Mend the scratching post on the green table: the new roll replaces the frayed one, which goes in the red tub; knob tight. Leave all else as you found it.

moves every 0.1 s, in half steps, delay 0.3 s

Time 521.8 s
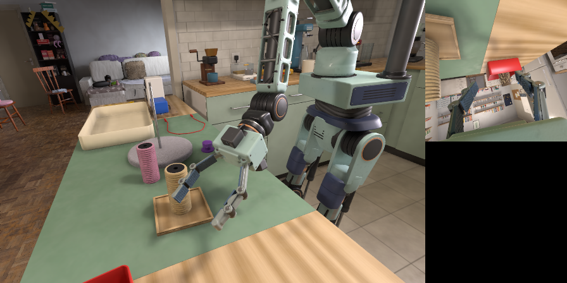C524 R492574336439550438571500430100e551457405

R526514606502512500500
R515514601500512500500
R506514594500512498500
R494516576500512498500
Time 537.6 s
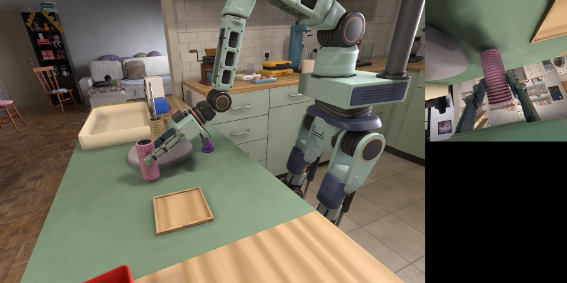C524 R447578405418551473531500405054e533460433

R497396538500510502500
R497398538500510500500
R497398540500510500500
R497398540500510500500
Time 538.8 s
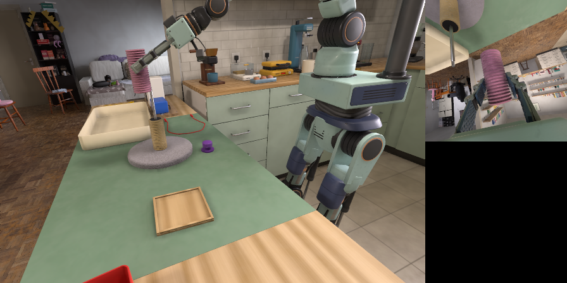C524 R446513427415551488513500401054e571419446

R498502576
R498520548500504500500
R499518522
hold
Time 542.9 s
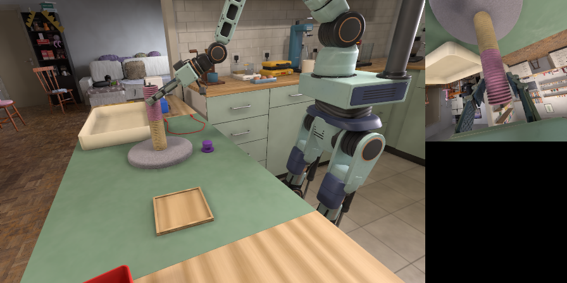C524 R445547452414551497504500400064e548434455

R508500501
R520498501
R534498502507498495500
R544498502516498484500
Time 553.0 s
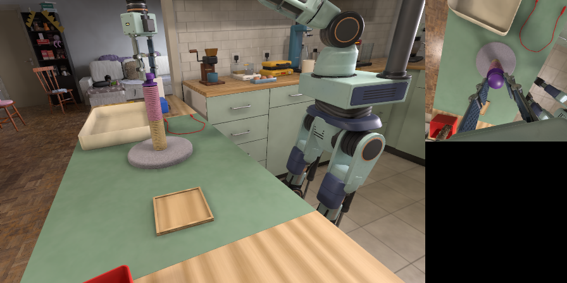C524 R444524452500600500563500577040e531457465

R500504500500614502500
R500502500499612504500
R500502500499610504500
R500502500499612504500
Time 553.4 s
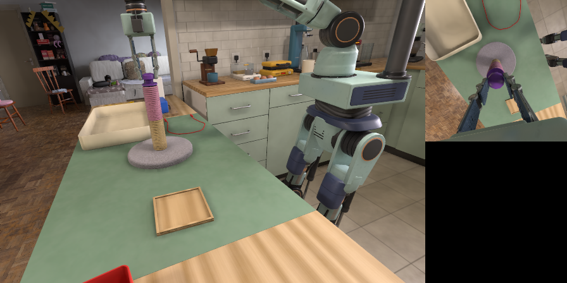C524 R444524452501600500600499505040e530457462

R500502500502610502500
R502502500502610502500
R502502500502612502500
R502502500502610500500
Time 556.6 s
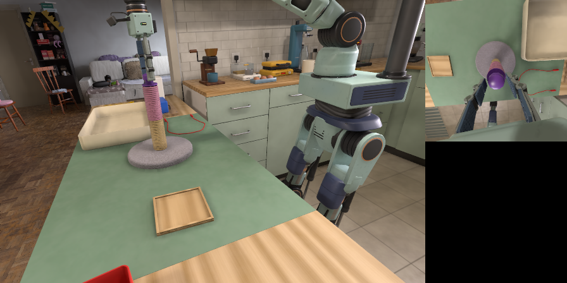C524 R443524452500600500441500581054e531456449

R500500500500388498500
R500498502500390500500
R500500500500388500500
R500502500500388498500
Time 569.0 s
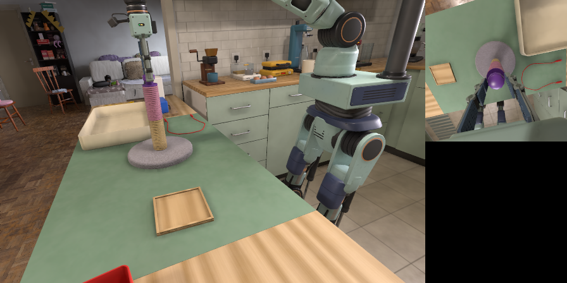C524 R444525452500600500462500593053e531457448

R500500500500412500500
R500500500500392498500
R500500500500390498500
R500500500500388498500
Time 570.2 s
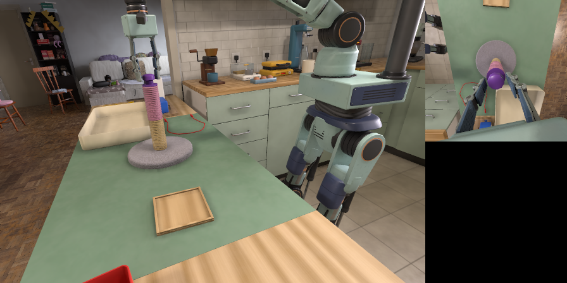C524 R444525452499600500426500433054e531455454

R500500500500388498500
R500500500500388498500
R500500500500388498500
R500500500500390500500
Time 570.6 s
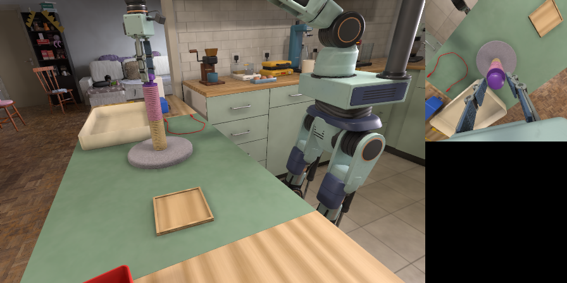C524 R444525452500600500499500400054e531455456

R500500500500390500500
R500498500500388498500
R500500500500390498500
R500502502500390500500
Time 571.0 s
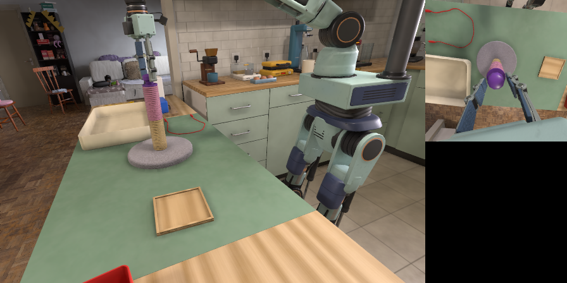C524 R444525452500600500574500433054e531456459

R500500500500396500500
R500498500500436500500e498502512
hold
hold
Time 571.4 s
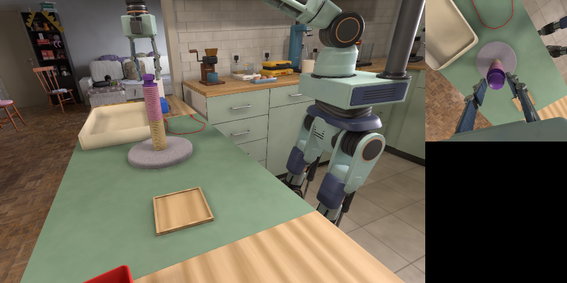C524 R444525452500600500600500509054e531456461

R500500498500500500474
hold
R500500500
hold
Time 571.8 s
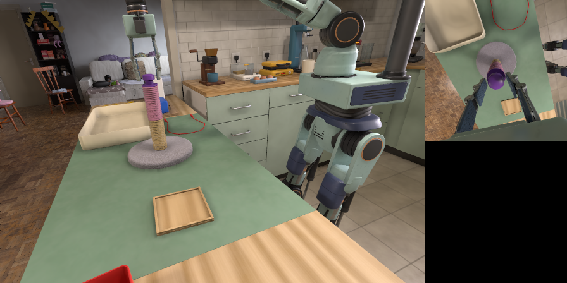C524 R444525452500600500596500528054e531456463

hold
hold
R500500502500508500500
R500500502500548500500
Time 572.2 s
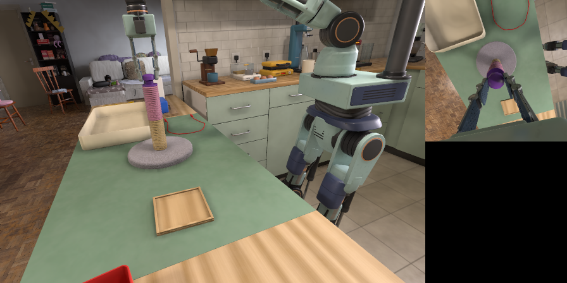C524 R444525452500600500596500528040e531456463

R500500502500590500500
R500500500500606500500
R500500500502612502500
R500500500502612502500
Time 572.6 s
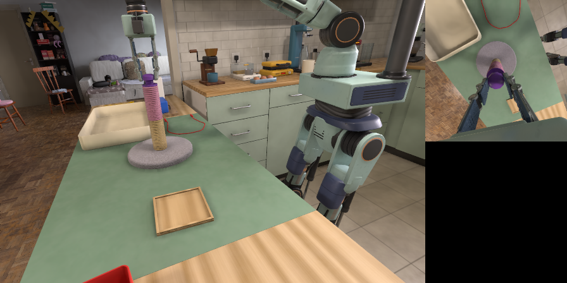C524 R444525452500600500600500505040e531456462

R502500502500614502500
R502500502500610502500
R502500500500610500500
R502500500500610500500
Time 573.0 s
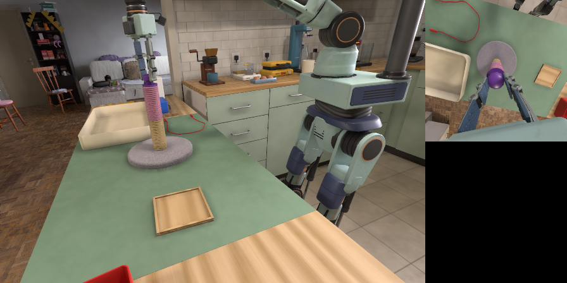C524 R443525452500600500570500429040e531456460

R502500500500614500500
R502500500500614500500
R502500500500612500500
R502500500500612500500
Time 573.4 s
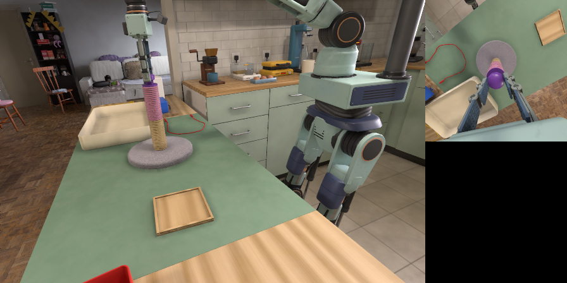C524 R443525452500600500496500400040e531455457

R502500498500612502500
R502500498500610502500
R500500498500610502500
R500500498500610502500
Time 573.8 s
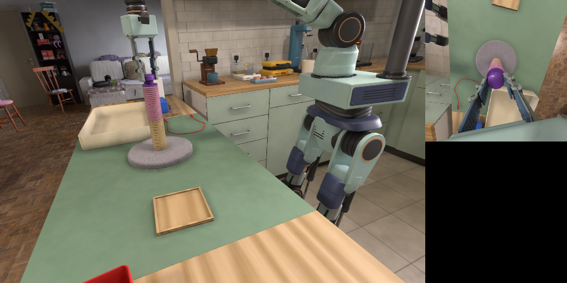C524 R443525452500600500422500438040e531456454

R500500498500614502500
R500500498500610502500
R500500498500612502500
R500500498502612502500
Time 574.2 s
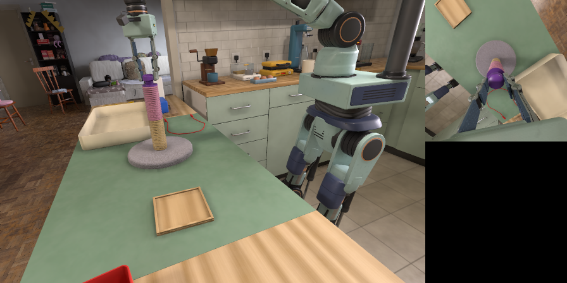C524 R444525452501600500401501515040e531456452

R500500498502604502500
R500500498502566502500
R500500500502524502500
hold
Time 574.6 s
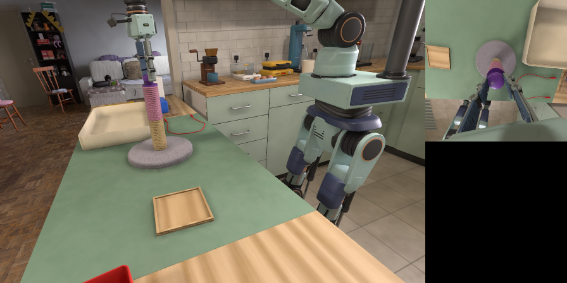C524 R444525452501600499444501583040e531457450

hold
R498500498502500500514
hold
hold
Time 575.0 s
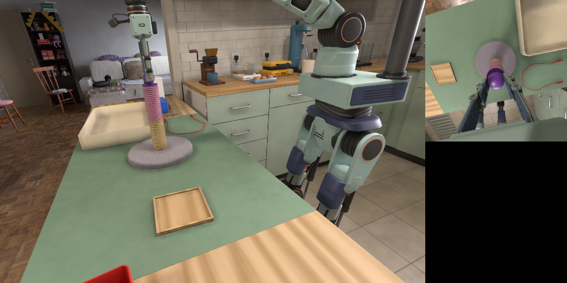C524 R444525452500600499462501592040e531456449

hold
hold
R500500502
R500500502500474500500
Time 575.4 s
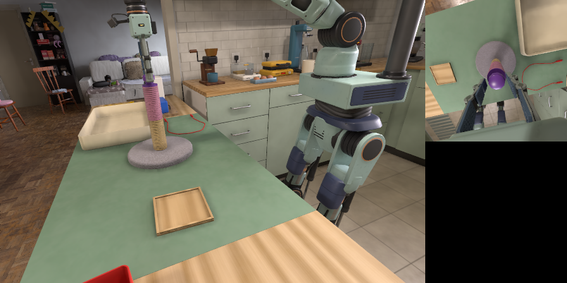C524 R444525451500600500462500592054e531457448

R500500502500430500500
R500500500500400500500
R500498500500390498500
R500498500500388498500
R500500500500390498500
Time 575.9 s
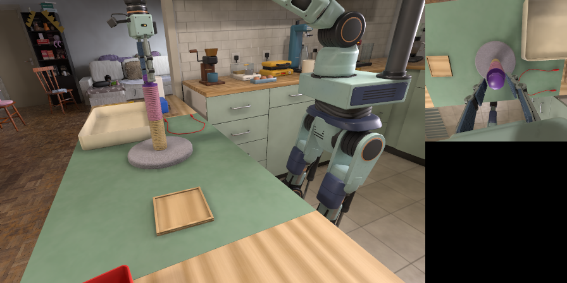C524 R443525452500600500441500581054e531456449

R502500500500388498500
R500500500500388500500
R500500500500390500500
R500500500500390498500
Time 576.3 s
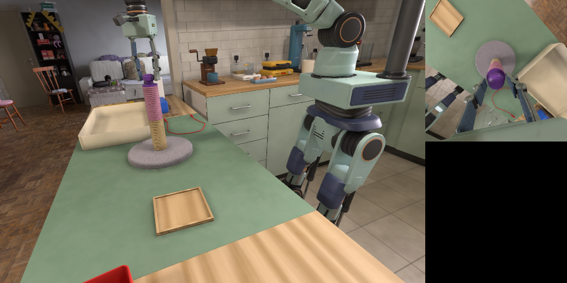C524 R443525452500600500401500512054e531456451

R500502500500388498500
R500502500500388498500
R500500500500388498500
R500500500500388498500
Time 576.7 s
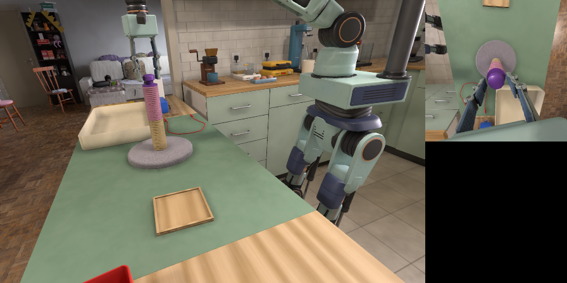C524 R444525452500600500425500433054e531455454

R500500500500388498500
R502500500500390500500
R500500500500388500500
R500500500500388498500e499504520
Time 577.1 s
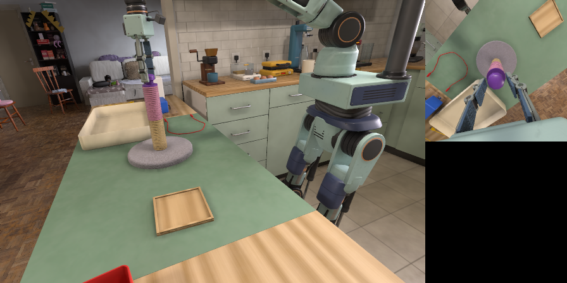C524 R443525452500600500500500400054e531456456

R500500500500386498500
R500500500500386498500
R500498498500388500500
R498500500500390500500
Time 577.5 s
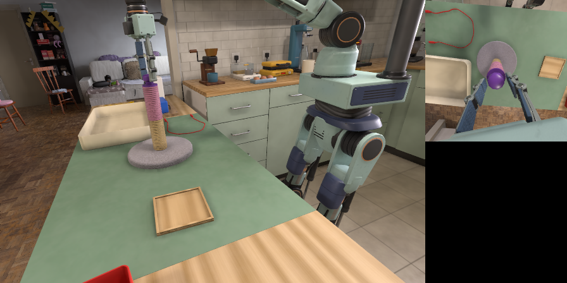C524 R444525452500600500573500432054e531456460

R500500502500388500500
R500500500500390498500
R500500500500388498500
R500502500500388498500
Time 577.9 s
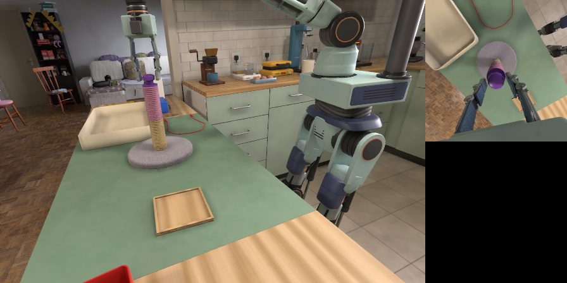C524 R444525452500600500599500510054e531456462

R500502500500390500500
R500500498500390500500
R500498500500412500500
R500500500500456500500
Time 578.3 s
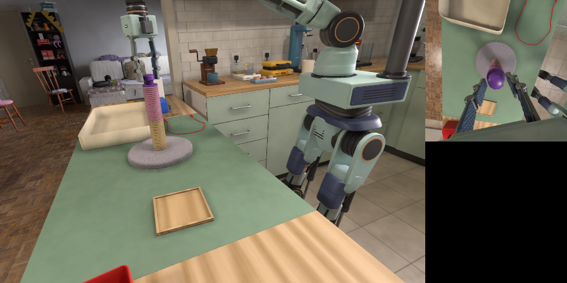C524 R444525452500600500559500581054e530457464

hold
hold
R500500500500502500474
hold
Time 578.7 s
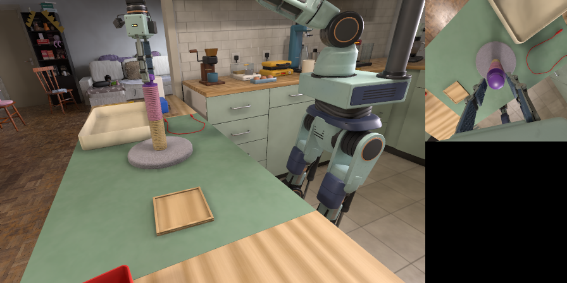C524 R444525452500600500503500600054e530458466

R500500500500500500500
hold
hold
hold
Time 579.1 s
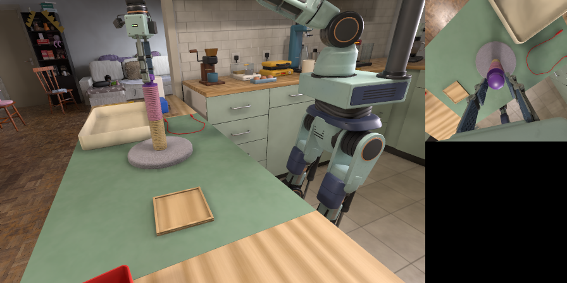C524 R444525452500600500504500600042e530457466

R500500500500508500500
R500500500500546500500
R500500500500588500500
R500500500500608500500
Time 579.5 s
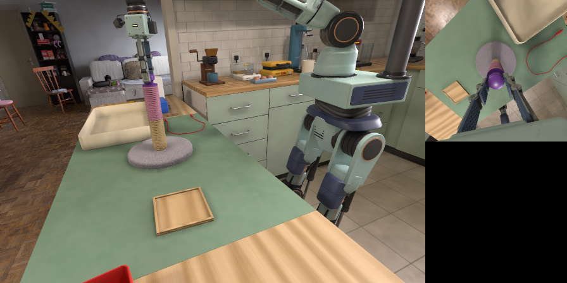C524 R444525452500600500504500600040e530457466

R500500500500612502500
R500500500500612502500
R500500500500612502500
R500500500500612502500
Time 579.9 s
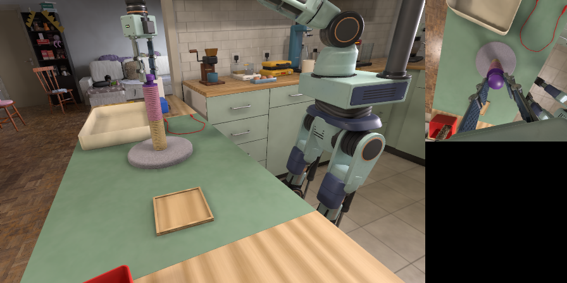C524 R444525452500600500563500578040e530457464

R500500500500612502500
R500500500500612502500
R500500500500612502500
R500500500499614504500
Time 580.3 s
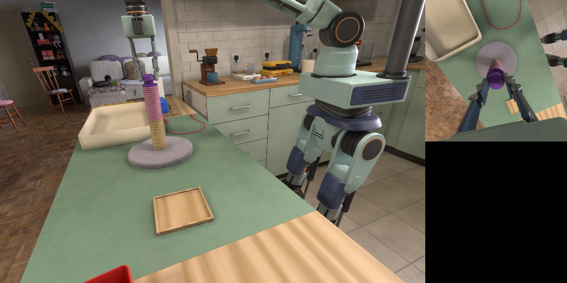C524 R444525452501600500600499505040e530457462

R500500500501612504500
R500500500502612502500
R500500500502612502500
R500500500502612502500
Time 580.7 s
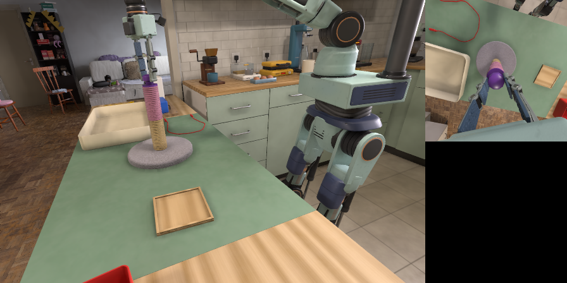C524 R444525452500600499571499429040e531456460

R500500500502610500500
R500500500502610500500
R500502500502612500500
R500502500502610500500
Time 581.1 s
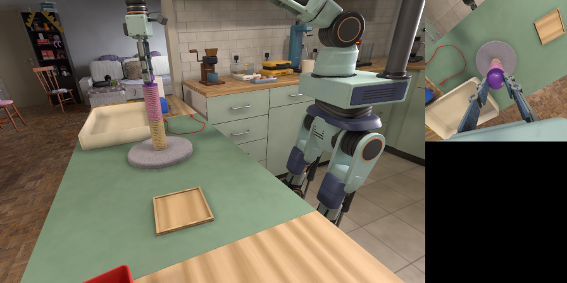C524 R444525452500600499495499400040e531455457

R500502500502612500500
R500502500502612500500
R500502500502612500500
R500502500502610502500
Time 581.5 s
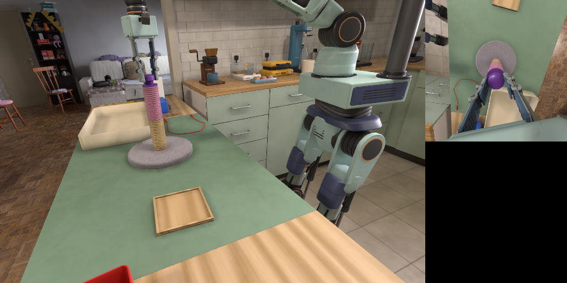C524 R444525452500600499422499437040e531455454

R500502500500612502500
R500502500500610502500
R500502500500608502500
R500502500502590502500
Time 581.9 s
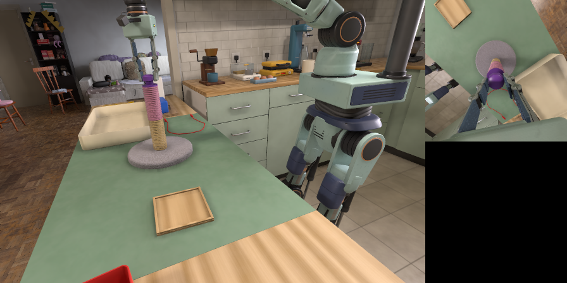C524 R444526452500600500401500515040e531456451

R500502500502568502500
R500502500502556502500
R500502500502556502500
R500502500502558502500
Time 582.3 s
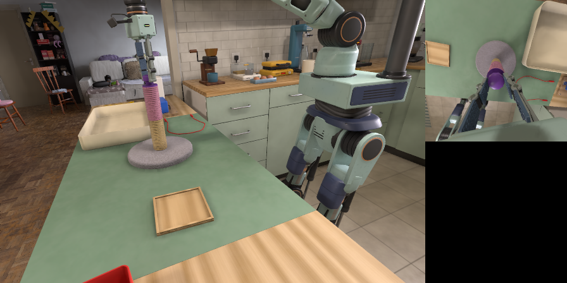C524 R444526452501600499436501577040e531457449

R500500500502556500500
R500500500500538500500
hold
hold
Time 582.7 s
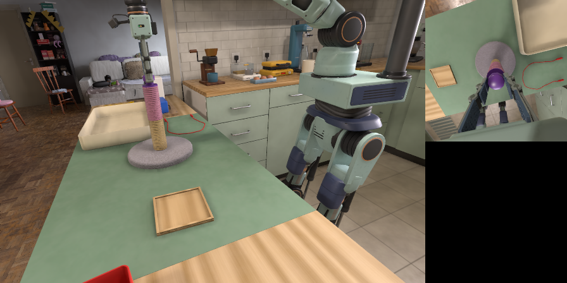C524 R444526452500600500470500596040e531456448

R500500500500504500535
hold
hold
hold
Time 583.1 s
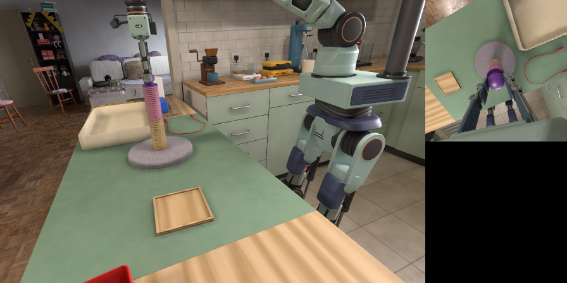C524 R443526452500600500480500598040e531456447

hold
hold
R500496500500500500515
R502476500
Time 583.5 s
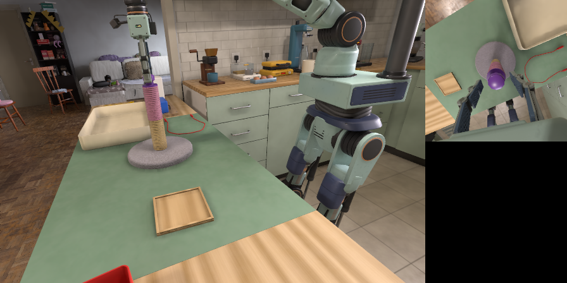C524 R443526452500600500482500598075e531456447

R506454501
R524438501
R548438502e543430498
R570448503
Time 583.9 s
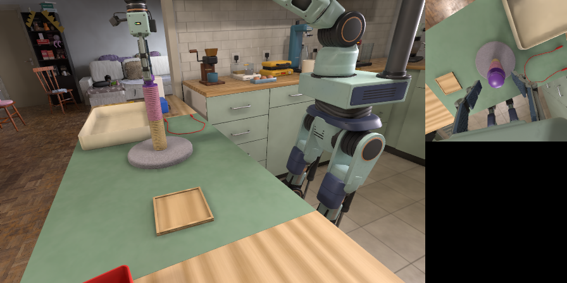C524 R444523452500600500482500598088e532456447

R582464503
R582472503
R572476504
R556482503
